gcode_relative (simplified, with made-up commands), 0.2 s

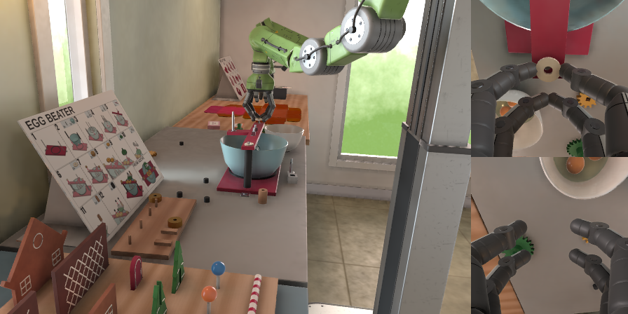R 394 -433 1007, 0 0 -100, 15 99 0, 43, tips 19 -30 146, 18 29 147, -18 30 147, -18 -30 147. L 388 -213 976, 0 0 -100, 100 0 0, 19, tips 18 16 146, 18 -19 146, -18 -6 145, -18 5 146. Base. Camera 265 1153 1269, 14 -94 -31, -99 -15 3

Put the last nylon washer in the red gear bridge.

T1 G91 G1 X0.0 Y0.0 Z0.0 A0.0 B0.0 C0.0 S43.7
T2 G91 G1 X-1.3 Y-3.1 Z14.8 A0.0 B0.0 C0.0 S4.7
